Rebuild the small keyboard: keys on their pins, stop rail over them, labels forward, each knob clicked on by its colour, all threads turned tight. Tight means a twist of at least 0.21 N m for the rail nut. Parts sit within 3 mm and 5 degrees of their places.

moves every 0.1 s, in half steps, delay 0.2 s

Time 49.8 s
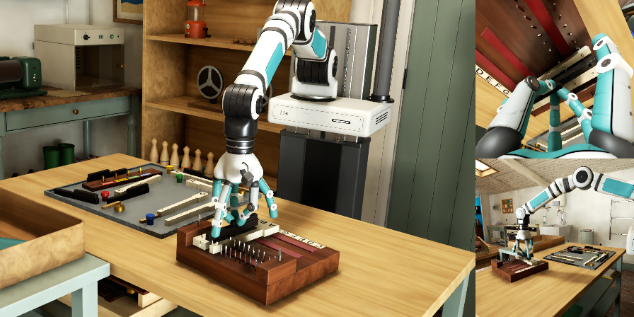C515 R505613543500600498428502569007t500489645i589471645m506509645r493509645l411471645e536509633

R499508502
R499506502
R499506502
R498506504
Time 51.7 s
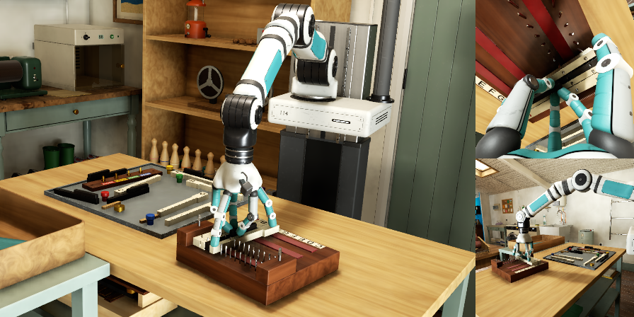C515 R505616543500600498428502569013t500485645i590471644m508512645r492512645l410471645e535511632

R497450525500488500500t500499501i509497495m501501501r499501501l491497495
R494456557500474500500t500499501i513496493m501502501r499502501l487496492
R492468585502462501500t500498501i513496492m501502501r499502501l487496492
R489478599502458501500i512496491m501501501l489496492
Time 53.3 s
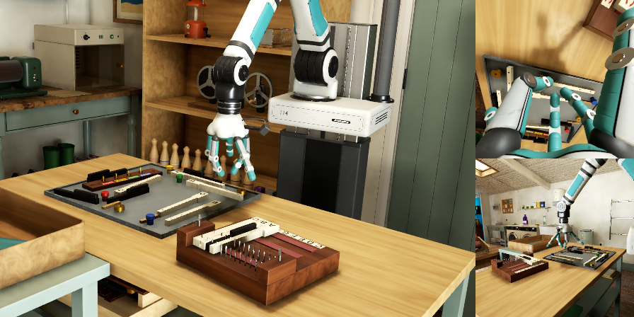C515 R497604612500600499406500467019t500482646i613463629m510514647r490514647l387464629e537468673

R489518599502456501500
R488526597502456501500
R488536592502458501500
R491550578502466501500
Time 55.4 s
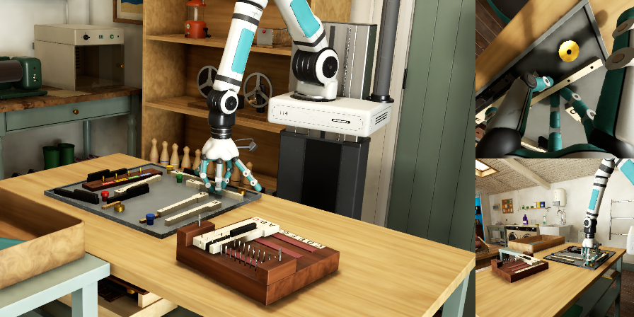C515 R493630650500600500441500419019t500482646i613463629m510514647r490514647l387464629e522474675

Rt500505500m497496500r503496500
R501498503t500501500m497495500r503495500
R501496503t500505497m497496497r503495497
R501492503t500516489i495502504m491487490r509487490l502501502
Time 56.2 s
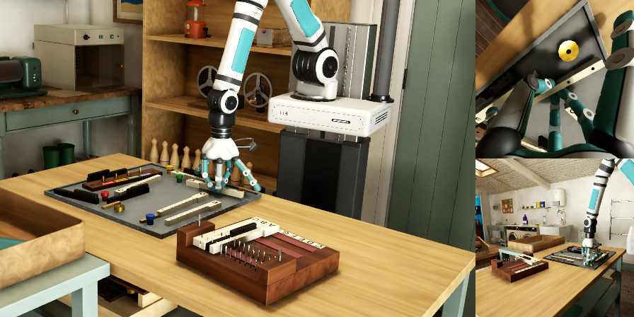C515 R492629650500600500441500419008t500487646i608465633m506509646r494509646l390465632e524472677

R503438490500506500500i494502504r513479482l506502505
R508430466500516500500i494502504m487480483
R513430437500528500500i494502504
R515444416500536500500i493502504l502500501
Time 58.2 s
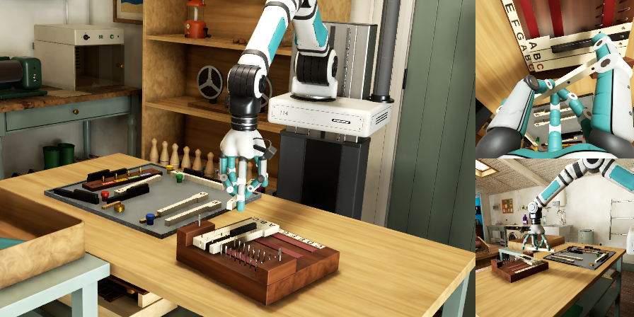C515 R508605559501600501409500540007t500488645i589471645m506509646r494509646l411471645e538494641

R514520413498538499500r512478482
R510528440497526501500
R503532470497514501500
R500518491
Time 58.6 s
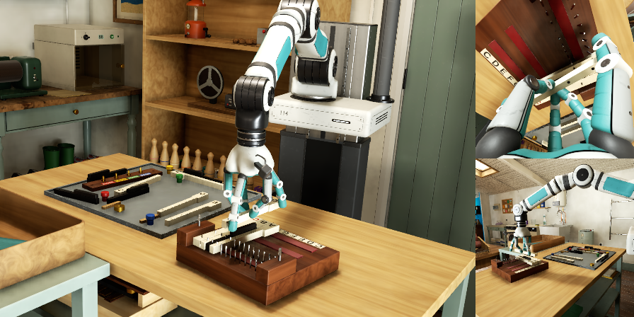C515 R512609539501600501425500566007t500487645i589471645m506509646r494509646l411471645e539514630

R498504499498502499500
hold
hold
R501500503
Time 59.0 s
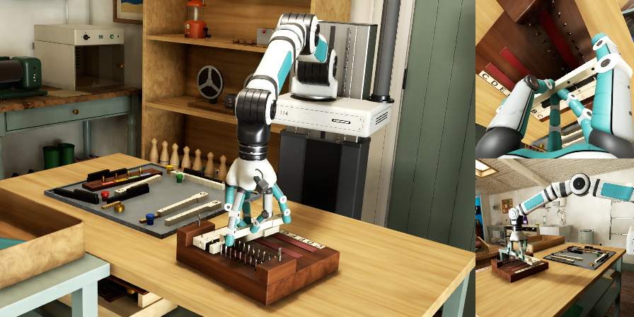C515 R512613536501600500428501569007t500487645i589471645m506509646r494509646l411471645e539517629

R501504503500502500500
R500508504
R498508504502502501500
R499506502
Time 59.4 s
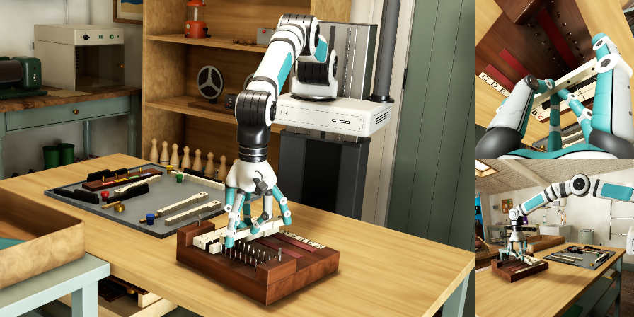C515 R512615536501600501428501570007t500487645i589471645m506509646r494509646l411471645e539518628

R499506502
R500506504
R500506504
R500506504
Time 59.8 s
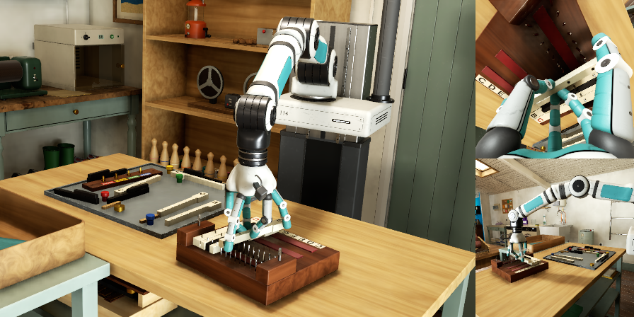C515 R512617536501600501429500570007t500487645i589471645m506509646r494509646l411471645e539520628

R498508504500498500500
R498506504
R499500502498498499500
Rm489479484r511478482
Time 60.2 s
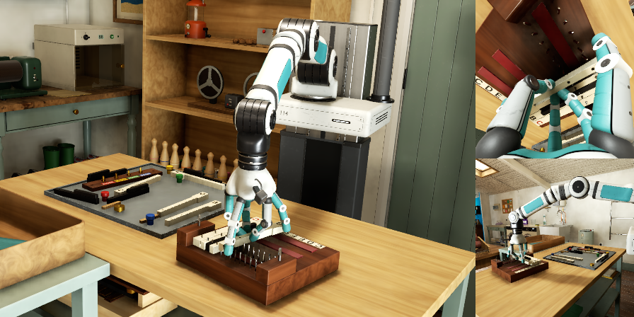C515 R512618536501600502428500570007t500487645i589471645m506509646r494509646l411471645e538521628

hold
hold
R498500504t500517489m493486491r507486490
Rt500503499m499498499r501497499
Rt500499500m500501500r500501500
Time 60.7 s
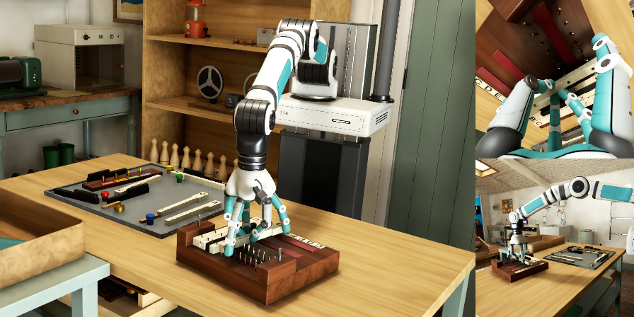C515 R512618536501600501428500569007t500487645i589471645m506509646r494509646l411471645e538520628

hold
R501494503t500500499m500500499r500500499
R501488503t500500499m501500499r500500499
R501480503t500498499i502500499m502502499r499502499l498499499
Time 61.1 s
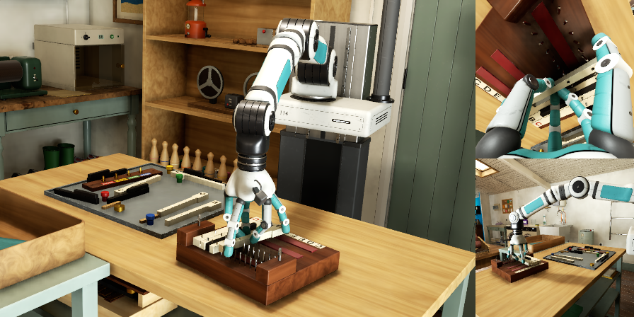C515 R512618536501600501428500569012t500485646i589471645m507511646r493511646l411471645e538520628

R497474505
R496462513500496500500r499501500
R492452530500490500500i508497496m501502501r498502501l492498496
R486458560500480500500t500500501i514495491m501501501l486495492
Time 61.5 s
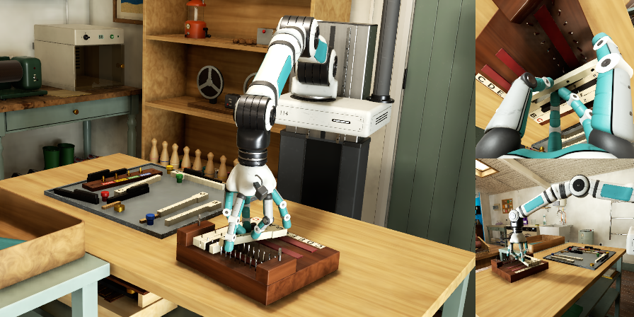C515 R512614536501600501427500569015t500483645i591471644m509512645r492512645l409471644e538516629

R479470588500472500500i515495490m501501501r498502501l484495490
R475480601500468500500t500500501i514495490m501501501l486495490
R474486603502466501500t500499500i510497493l491497493
R475490601502466501500t500499500i506498495l494498495
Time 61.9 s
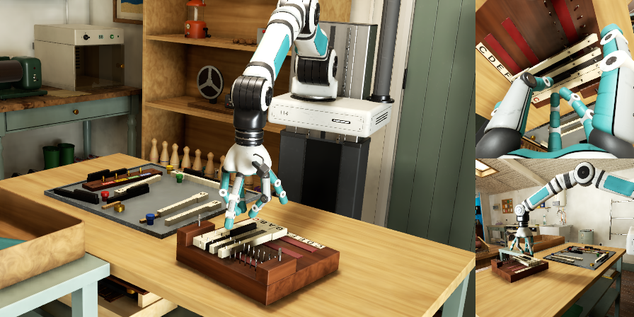C515 R508607551501600501417500556018t500483646i604466636m510514646r490514646l395466636e538497639

R476492602501466498500
R476494604501466498500i501500499
R474496603502466501500
R474496603502466501500i503499498
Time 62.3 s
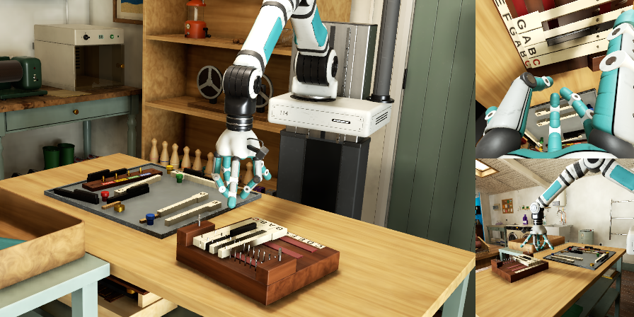C515 R502605576501600501404501529019t500482646i610464632m510514647r490514647l388464630e536483651

R476496602500466500500i504499496
R475496601500466500500i502499498
R474498603502466501500
R474498603502466501500
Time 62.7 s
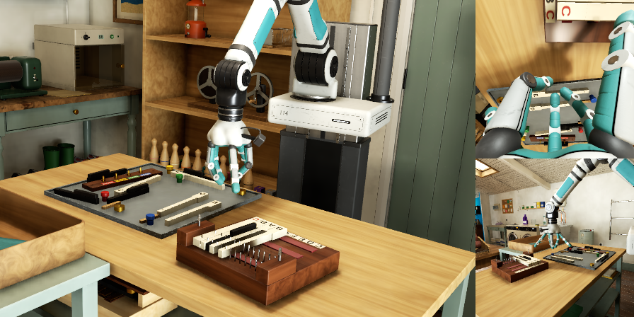C515 R497604598500600500400500503019t500482646i613464629m510514647r490514647l388463630e535474663

R475498601500466500500
R476500602500466500500
R476502604502466501500
R475502601502466501500
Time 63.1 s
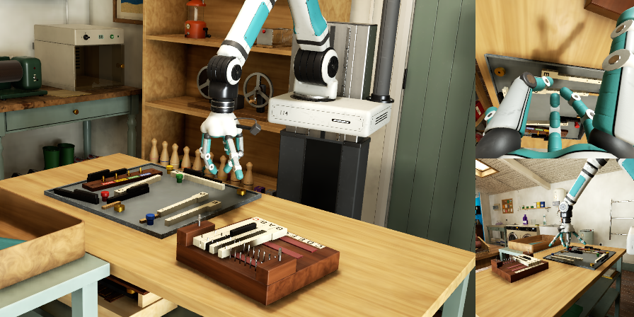C515 R491605620500600500403500477019t500482646i613463629m510514647r490514647l388463630e535468675

R475504601500466500500
R476506602500466500500
R476506602502466501500
R475510601502466501500
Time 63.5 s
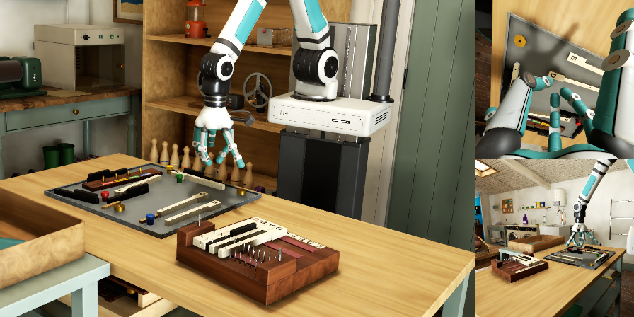C515 R486606642500600499412499452019t500482646i613463629m510514647r490514647l388463630e535464685

R476514599500466500500
R476518599500466500500
R476524598502468501500
R479538588502470501500
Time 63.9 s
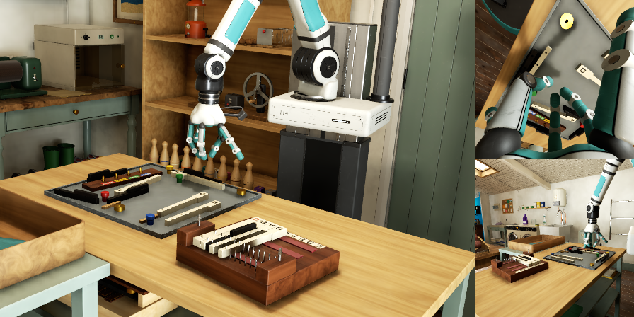C515 R481608661500600499425499434019t500482646i613463629m510514647r490514647l388463630e532463693

R483548574502474501500
R488548547502484501500
R495542520502494501500
R500526504502498501500
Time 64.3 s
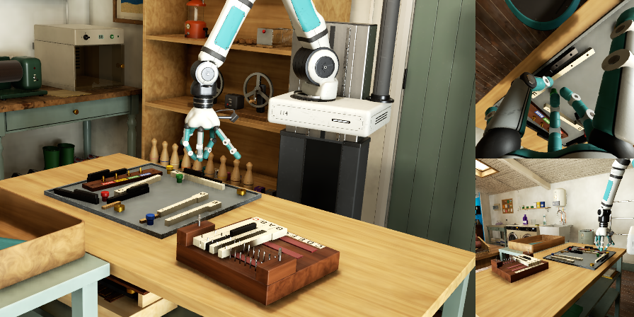C515 R476618680500600499441499419019t500482646i613463629m510514647r490514647l388463630e523466696

hold
hold
hold
hold
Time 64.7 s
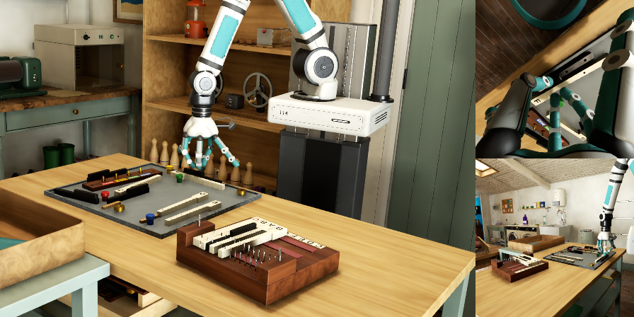C515 R476622680500600500442500419019t500482646i613463629m510514647r490514647l388463630e520468695

hold
R501500498
hold
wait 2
R501510503
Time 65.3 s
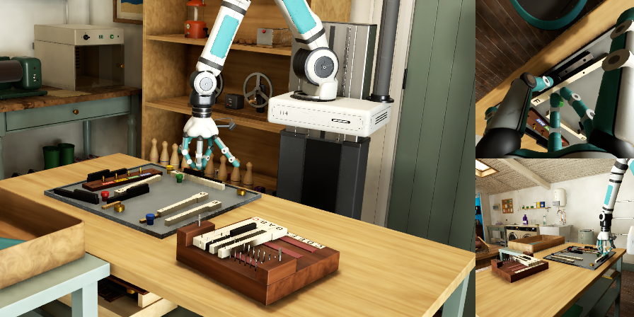C515 R476622680500600500442500419019t500482646i613463629m510514647r490514647l388463630e520468695

R501522503
R500526500
R500522500
R502512501
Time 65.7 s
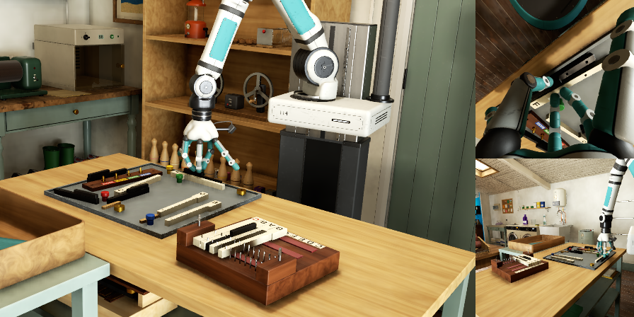C515 R476626680500600500442500419019t500482646i613463629m510514647r490514647l388463630e516471694

hold
hold
hold
R501502503t500501500m499498500r501498500
R499504502t500504500m497496500r503496500
